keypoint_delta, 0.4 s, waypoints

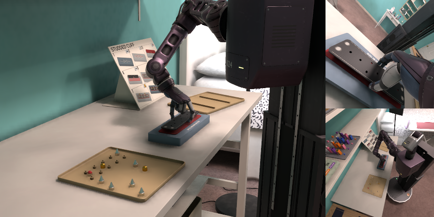R 68 424 1363, 2 100 -3, 90 -3 -43, 52, tips 12 5 105, 20 70 106, 5 70 105, -8 35 49, -18 34 45. Base. Camera 475, 0 27 96, 100 0 0

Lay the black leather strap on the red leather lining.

R501499501513500493487501507t500507500i500497500m500497499r500500500l500500500 B500500500
